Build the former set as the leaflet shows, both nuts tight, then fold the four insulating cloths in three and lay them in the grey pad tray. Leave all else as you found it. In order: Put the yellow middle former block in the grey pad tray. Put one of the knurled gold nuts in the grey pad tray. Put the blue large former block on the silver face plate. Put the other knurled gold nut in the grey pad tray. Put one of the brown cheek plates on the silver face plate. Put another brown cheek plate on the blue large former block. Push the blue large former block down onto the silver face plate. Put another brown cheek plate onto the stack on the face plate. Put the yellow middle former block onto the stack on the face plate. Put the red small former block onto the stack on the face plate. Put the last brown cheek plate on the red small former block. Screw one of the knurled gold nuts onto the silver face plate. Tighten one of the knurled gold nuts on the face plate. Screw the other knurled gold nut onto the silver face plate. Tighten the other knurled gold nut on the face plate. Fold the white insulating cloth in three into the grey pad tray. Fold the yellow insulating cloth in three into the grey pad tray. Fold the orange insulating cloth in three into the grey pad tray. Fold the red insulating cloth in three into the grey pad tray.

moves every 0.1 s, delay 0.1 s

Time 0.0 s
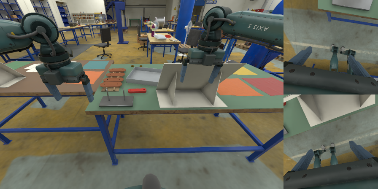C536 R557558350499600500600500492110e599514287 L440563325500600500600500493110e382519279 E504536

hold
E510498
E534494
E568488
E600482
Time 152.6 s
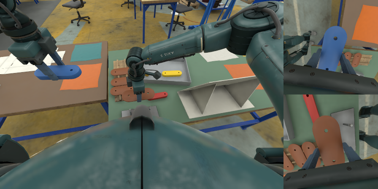C555 R494614328500600500517500402071e562529313 L424571322500600500496500600055e373520267 E500555

R502499489
R501499491
R501500494e501494499
R501500496e498497500
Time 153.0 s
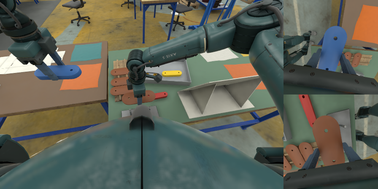C555 R495614324500600500517500402071e563528313 L424571322500600500496500600055e373520267 E500555

Re500499500
hold
hold
R500500497501500500500
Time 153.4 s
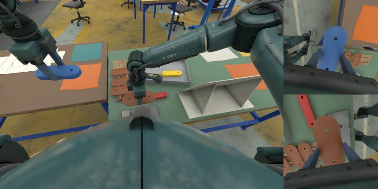C555 R495614323500600500517500402071e563527313 L424571322500600500496500600055e373520267 E500555

R500500493
R501500488
R502500486
R502500485501500499500
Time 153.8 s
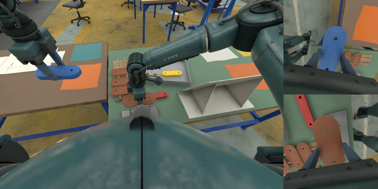C555 R496614320500600501517501402071e563527313 L424571322500600500496500600055e373520267 E500555

R502501485
R501501485
R501502486500501499500
R501504491
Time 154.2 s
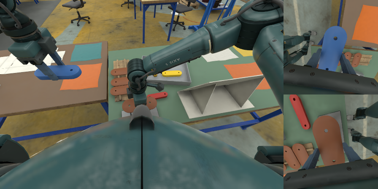C555 R496615313501600502517502402071e563526312 L424571322500600500496500600055e373520267 E500555

R501505496500500500500
hold
hold
hold
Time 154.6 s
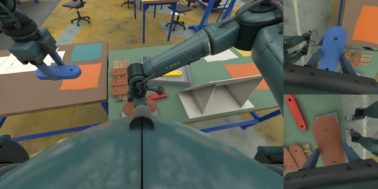C555 R497616311502600502517502401071e563526313 L424571322500600500496500600055e373520267 E500555

R500501500
R500502500
R500504500
R500504500
R500505500
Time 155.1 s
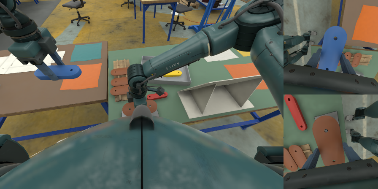C555 R497617311502600502517501401071e563527313 L424571322500600500496500600055e373520267 E500555

R500505500
R500505500
R500504500
R500503500
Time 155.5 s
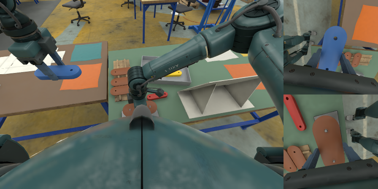C555 R497619311502600502517502401071e562528313 L424571322500600500496500600055e373520267 E500555

R500503500
hold
hold
hold
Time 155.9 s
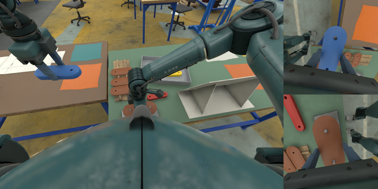C555 R497621311502600502517501401071e562529313 L424571322500600500496500600055e373520267 E500555

R500503500
R501508500
R501513500
R500516499
R500517499
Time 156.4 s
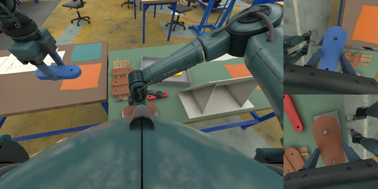C555 R497623311502600502517502401071e561531313 L424571322500600500496500600055e373520267 E500555

R500517500
R500518500
R500517500e494509500
R501517500e495507500
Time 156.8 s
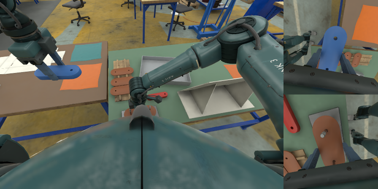C555 R497632311502600502517501401071e560537313 L424571322500600500496500600055e373520267 E500555

R500516499
R500514499
R500509500
R501504500
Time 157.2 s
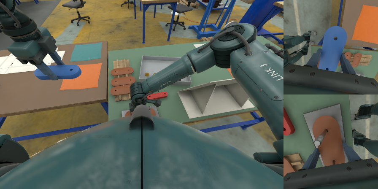C555 R497639311501600502516502401071e558540313 L424570322500600500496500600055e373520267 E500555

hold
hold
R501502500500500500517
R501503500
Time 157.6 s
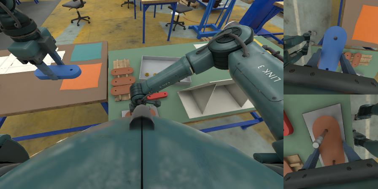C555 R497640311502600502516501401071e557541313 L424570322500600501496500600055e373520267 E500555

hold
R500500500500499501500
hold
hold
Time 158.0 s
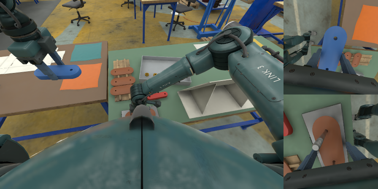C555 R497640311501600502517501401088e557541313 L424570322500600500496500600055e373520267 E500555

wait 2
R499490501
R499479501
R499469500
R499461499500501501500
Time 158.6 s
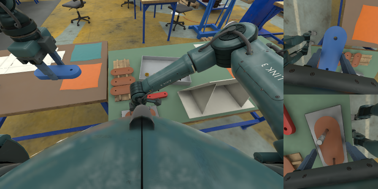C555 R497636311501600502517502401088e559538313 L424570322500600500496500600055e373520267 E500555

R500458500499501501500
R500459500
R499468500
R499478500
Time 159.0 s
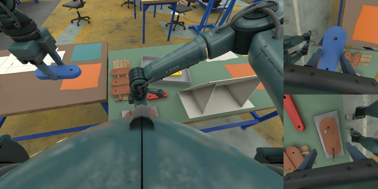C555 R497618311500600501516501401088e563528313 L424570322500600500496500600055e373520267 E500555

R500490500499500500500
hold
hold
hold
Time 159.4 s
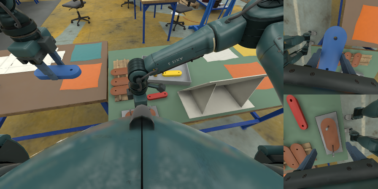C555 R497612311500600500517500401088e565524312 L424570322500600500496500600055e373520267 E500555

R503491499500501500500
R507480497500502500500
R510471496500502500500e514477494
R512465495500503500500e517475492
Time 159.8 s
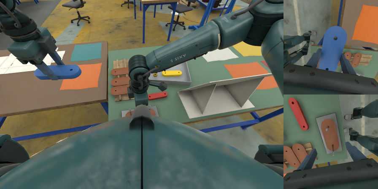C555 R498610310500600500515500401088e567522311 L424570322500600500496500600055e373520267 E500555

R513462494500503500500
R515462494500503500500
R517464495500504500500
R519467494500504500500
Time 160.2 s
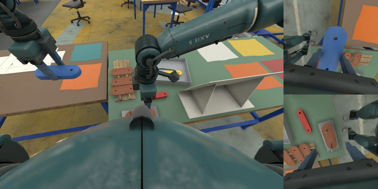C555 R504592308500600501511501401088e575512307 L424571322500600500496500600055e373520267 E500555

R524470494499504500500
R528474494499504500500
R531477493500505500500
R534478493500505500500e534490476
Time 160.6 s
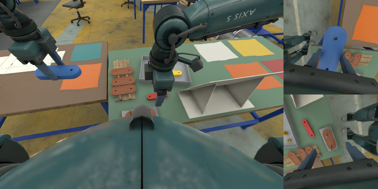C555 R514578305499600500504500400088e588506300 L424571322500600500496500600055e373520267 E500555

R535479493500505499500
R534480493499505499500
R534480494499505500500
R533480494500505500500
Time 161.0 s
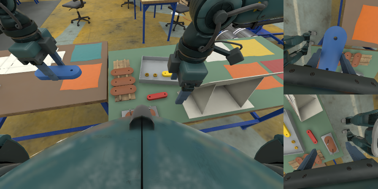C555 R530569302500600500496500400088e603503289 L424571322500600501496499600055e373520267 E500555

R527484494500504499500
R518489496
R509495499500501499500
hold
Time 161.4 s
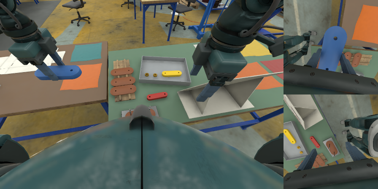C555 R541562300499600500491500400088e614505279 L424571322500600500496500600055e373520267 E500555

R500500500
hold
B500500499
B500500493
B500500481
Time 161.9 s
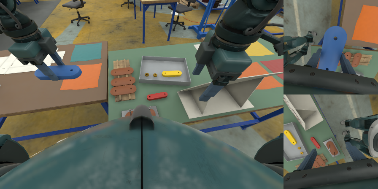C555 R542562300500600500490500400088e614505278 L424571322500600500496500600055e373520267 E500555

B499499466
B499499454
B499499443
B499499435
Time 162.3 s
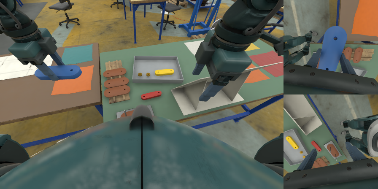C555 R542562300500600500490500400088e616505276 L424571322500600500496500600055e374520270 E500555

B498498429
B498498428
B498498428
B499499431
